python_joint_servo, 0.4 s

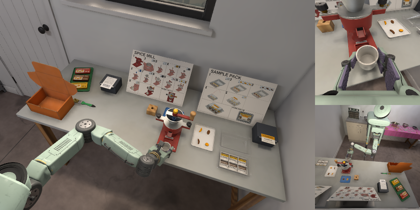R joints 2 79 86 110 -25 -100 93, 675 -444 71, 79 -21 -57, -26 -97 0, 52. Torso joints 619. Base. Camera 138 -495 1004, 65 15 -74, 30 -95 7
arm.servo_j([0.036, 1.371, 1.495, 1.926, -0.437, -1.745, 1.624])
arm.gripper.move(0.052)
torso.move(0.619)
base.move(0.000, 0.000, 0.000)

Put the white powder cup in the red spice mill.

arm.servo_j([0.019, 1.360, 1.511, 1.887, -0.421, -1.691, 1.640])
arm.gripper.move(0.043)
